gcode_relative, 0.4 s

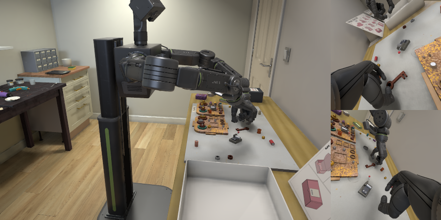R 507 -205 943, 1 1 -100, 74 67 1, 5, tips 14 26 90, 15 52 91, 6 36 62, -9 34 56, -19 34 49. L 573 -15 860, 0 0 -100, -44 90 1, 9, tips 14 -24 90, 15 -55 91, 5 -37 63, -8 -33 55, -18 -33 49. Base. Camera 348 -1101 1314, -15 93 -35, 99 16 0

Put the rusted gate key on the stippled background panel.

T1 G91 G1 X-13.7 Y-41.0 Z3.2 A0.0 B0.0 C-16.0 S5.2
T2 G91 G1 X0.1 Y-0.3 Z-0.3 A0.0 B0.0 C0.0 S9.5
